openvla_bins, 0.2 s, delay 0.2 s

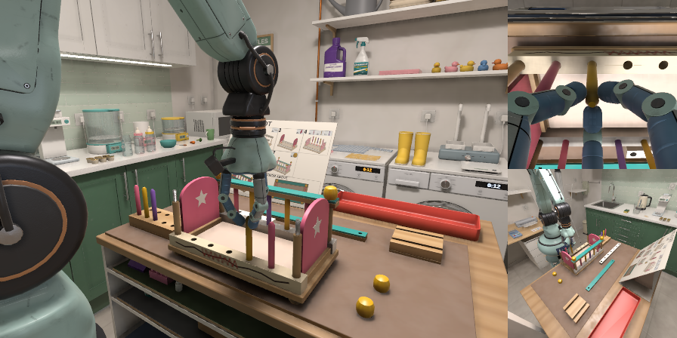R -9 88 527, 0 97 24, -44 -22 87, 13, tips 0 -15 146, 12 7 147, -13 8 147. Base. Camera 354, -1 -97 -24

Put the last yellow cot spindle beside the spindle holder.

128 128 128 128 128 128 0 128 128 127 127 127 126 129 128 126 128 128 128
